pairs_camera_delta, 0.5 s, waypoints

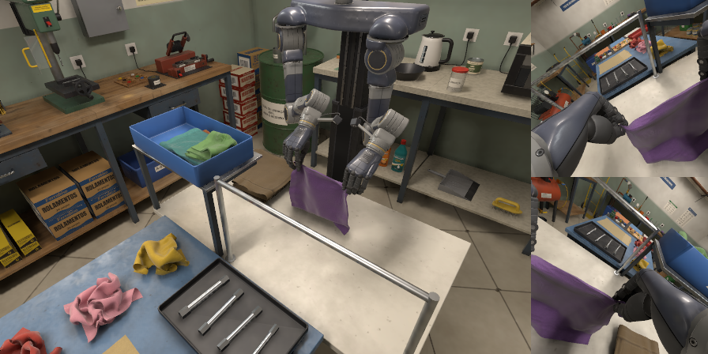R 115 -37 1107, -1 88 47, -66 35 -66, 0, tips 12 40 124, 22 52 126, 2 51 126, -12 47 121, -28 49 109. L 261 33 999, -18 79 59, 67 -35 66, 0, tips 10 -40 125, 22 -50 125, 1 -53 127, -12 -47 121, -27 -49 109. Base. Camera 845, -5 -81 -58

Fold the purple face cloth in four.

R: position x=-29 y=+49 z=-8 rotation rx=-0.2 ry=-0.1 rz=+0.0 thumb thumb_x=+9 thumb_y=+41 thumb_z=-24 index index_x=-3 index_y=-25 index_z=-12 middle middle_x=+3 middle_y=-14 middle_z=-7 ring ring_x=+0 ring_y=+0 ring_z=+0 little little_x=+0 little_y=+0 little_z=+0 | L: position x=-30 y=+50 z=-9 rotation rx=-0.2 ry=+0.0 rz=+0.0 thumb thumb_x=+11 thumb_y=-41 thumb_z=-24 index index_x=-4 index_y=+23 index_z=-13 middle middle_x=+5 middle_y=+13 middle_z=-8 ring ring_x=+0 ring_y=-1 ring_z=+0 little little_x=+0 little_y=-1 little_z=+0 | base forward=+0 left=+0 turn_left=+0.0
